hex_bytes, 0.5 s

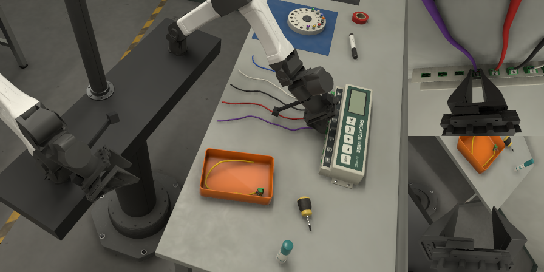R -170 832 513, 66 75 -6, 39 -41 -83, 75. L 388 942 743, 71 66 -24, 30 2 95, 19. Camera 966, 1 80 60, 100 -2 0

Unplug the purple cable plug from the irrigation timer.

7FF7FD7FC8008008000008B17F36677C790A88FE15
